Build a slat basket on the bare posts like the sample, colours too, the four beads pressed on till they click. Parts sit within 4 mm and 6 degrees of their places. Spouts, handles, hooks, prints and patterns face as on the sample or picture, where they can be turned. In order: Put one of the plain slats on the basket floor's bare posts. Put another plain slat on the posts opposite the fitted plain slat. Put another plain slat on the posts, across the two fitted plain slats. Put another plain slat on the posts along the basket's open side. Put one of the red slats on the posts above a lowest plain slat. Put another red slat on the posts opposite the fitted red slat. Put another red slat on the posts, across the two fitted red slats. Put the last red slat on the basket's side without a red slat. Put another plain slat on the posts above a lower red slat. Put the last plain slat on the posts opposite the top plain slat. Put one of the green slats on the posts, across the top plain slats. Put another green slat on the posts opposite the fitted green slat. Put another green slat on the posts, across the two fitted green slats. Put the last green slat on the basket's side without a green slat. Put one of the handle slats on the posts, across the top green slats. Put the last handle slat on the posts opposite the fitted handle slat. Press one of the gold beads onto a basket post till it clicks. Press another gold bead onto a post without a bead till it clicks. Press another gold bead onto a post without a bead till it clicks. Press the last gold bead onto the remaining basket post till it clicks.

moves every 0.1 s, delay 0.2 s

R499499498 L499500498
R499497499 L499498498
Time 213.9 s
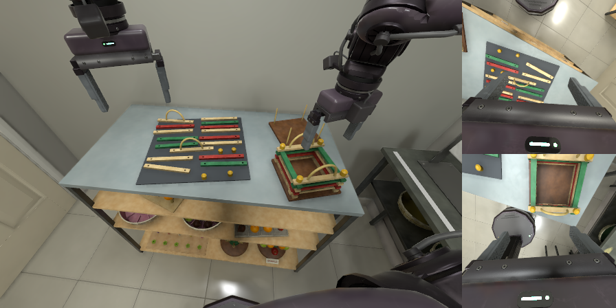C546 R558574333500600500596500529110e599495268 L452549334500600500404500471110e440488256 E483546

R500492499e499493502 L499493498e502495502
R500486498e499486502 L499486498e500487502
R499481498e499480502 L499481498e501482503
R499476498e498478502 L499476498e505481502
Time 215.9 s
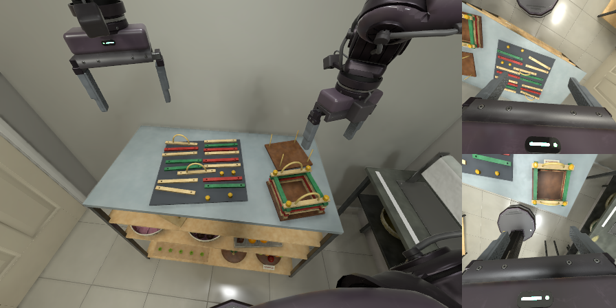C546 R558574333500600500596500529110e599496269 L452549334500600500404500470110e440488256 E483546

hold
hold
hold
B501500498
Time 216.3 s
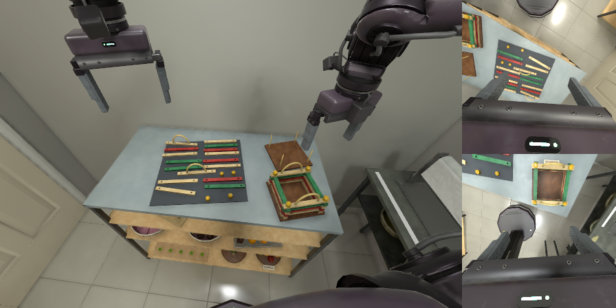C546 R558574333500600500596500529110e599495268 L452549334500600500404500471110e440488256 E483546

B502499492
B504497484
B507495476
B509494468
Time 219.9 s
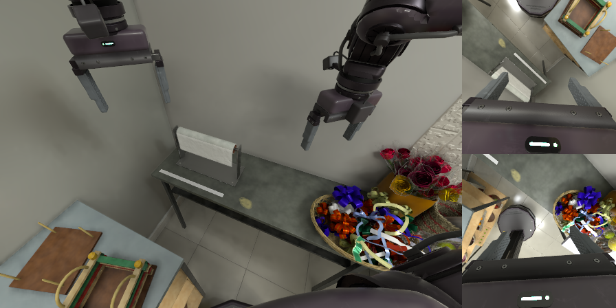C546 R558574333500600500596500529110e599495268 L452549334500600500404500471110e440488256 E483546

hold
hold
E501500
E514501
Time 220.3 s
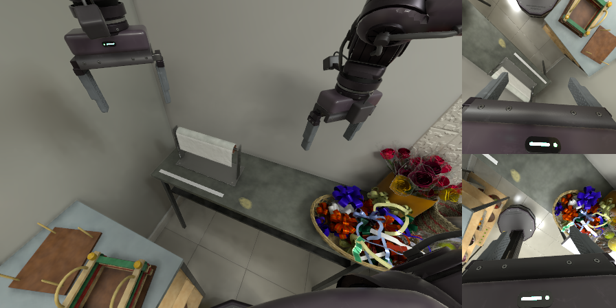C546 R558574333500600500596500529110e599495268 L452549334500600500404500471110e440488256 E483546

E539504
E571507
E603510
E627512
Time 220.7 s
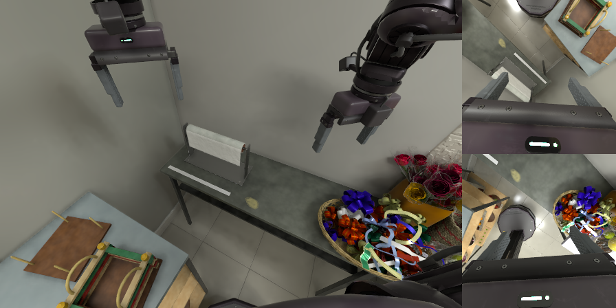C546 R572573324500600500599500516110e603495254 L467548340500600500401500484110e444487264 E491546

E641514
E644514
E634513
E613511
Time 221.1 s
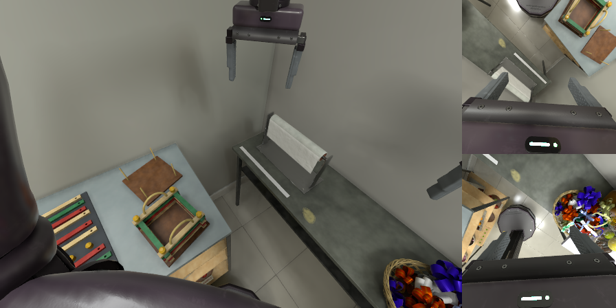C550 R612572269500600500591500458110e599494194 L533547341500600500409500542110e472486291 E525550

E582508
E548504
hold
L498500500
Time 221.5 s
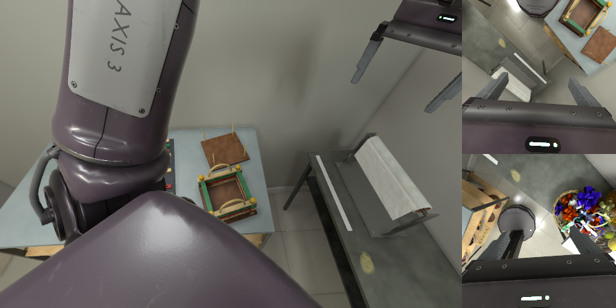C552 R618572222500600500566500425110e576493158 L575547319500600500433500575110e499486297 E548552

hold
hold
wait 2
L494508504500500500460
L489518508500501500460
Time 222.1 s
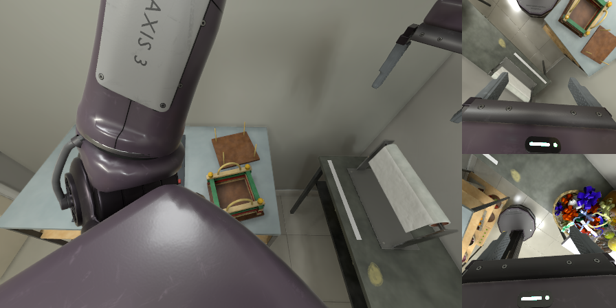C552 R617572218500600500564500423110e574493156 L577547316500600500436500577110e501486297 E550552

L483530515500502499460e483505533
R498499501 L478540520500503499500e478509539
L475544521500504499460e480513539
L474543521500504500460
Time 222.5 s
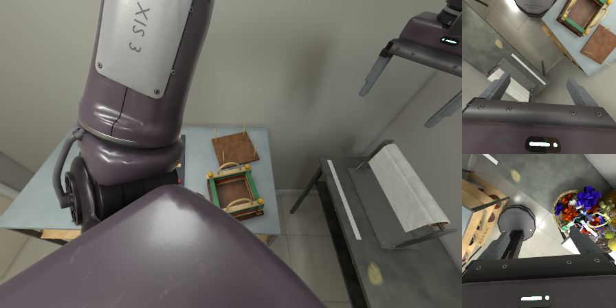C552 R617572219500600500564500423110e574493156 L572557321500600500437500578088e493488312 E550552

L473543521500504500460
L472542521500504500473e482522535
L471541522500504500500e482525534
L469540523500505500500e481523528
